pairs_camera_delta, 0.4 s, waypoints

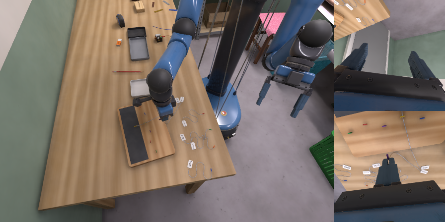R -10 25 725, 5 51 86, -32 -80 50, 3. L 350 -12 569, -28 91 32, 88 37 -30, 94. Camera 739, 0 -53 -85

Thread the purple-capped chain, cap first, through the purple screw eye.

R: position x=+0 y=+20 z=+32 grip=-3 | L: position x=+1 y=+20 z=+32
